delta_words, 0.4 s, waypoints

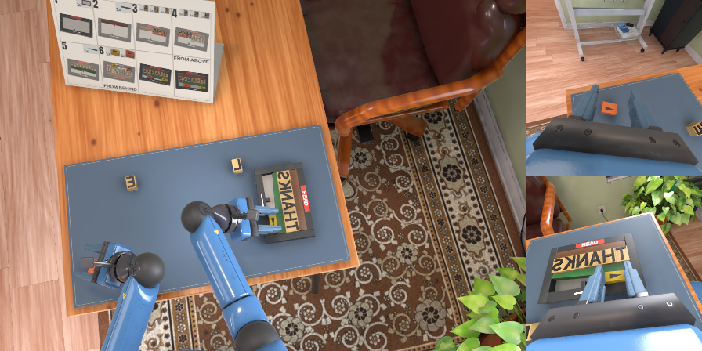R 30 1414 355, 78 61 12, 15 0 -99, 35. L -411 1361 241, -77 61 19, 23 0 97, 54. Base. Camera 2211, 0 95 32, 100 0 0

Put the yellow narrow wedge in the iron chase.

R right 1 down 1 near 15 tipaway 0 close 4 L right 0 B500500500
